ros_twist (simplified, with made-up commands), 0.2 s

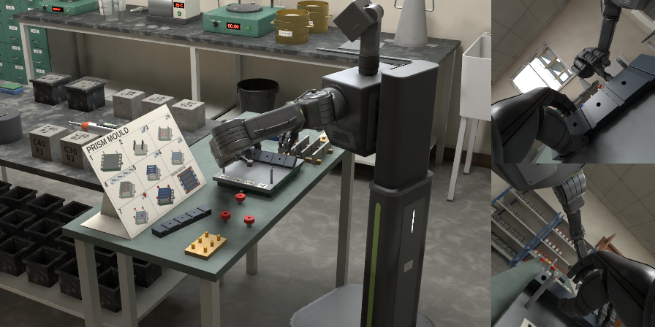R 291 125 894, -24 65 -72, -25 67 69, 33, tips 13 17 105, 20 62 105, 5 62 105, -9 34 55, -18 33 50. L 369 196 867, 23 -62 -75, -26 70 -66, 34, tips 13 -16 105, 20 -62 105, 5 -62 105, -9 -35 47, -18 -35 43. Base. Camera -1261 1658 1815, 69 -60 -41, -66 -75 -1

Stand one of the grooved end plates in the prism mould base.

right_twist: {linear: {x: 0.002, y: -0.006, z: 0.002}, angular: {x: 0.13, y: 0.03, z: -0.02}}
right_gripper: {position: 0.033}
right_thumb: {thumb_x: 0.000, thumb_y: 0.000, thumb_z: 0.000}
right_index: {index_x: 0.000, index_y: 0.000, index_z: 0.000}
right_middle: {middle_x: 0.000, middle_y: 0.000, middle_z: 0.000}
right_ring: {ring_x: 0.000, ring_y: 0.000, ring_z: 0.000}
right_little: {little_x: 0.000, little_y: 0.000, little_z: 0.000}
left_twist: {linear: {x: 0.000, y: 0.000, z: 0.000}, angular: {x: 0.00, y: 0.00, z: 0.00}}
left_gripper: {position: 0.019}
left_thumb: {thumb_x: 0.000, thumb_y: 0.000, thumb_z: 0.000}
left_index: {index_x: 0.000, index_y: 0.000, index_z: 0.000}
left_middle: {middle_x: 0.000, middle_y: 0.000, middle_z: 0.000}
left_ring: {ring_x: 0.000, ring_y: 0.000, ring_z: 0.000}
left_little: {little_x: 0.000, little_y: 0.000, little_z: 0.000}
cmd_vel: {linear: {x: 0.000, y: 0.000}, angular: {z: 0.00}}
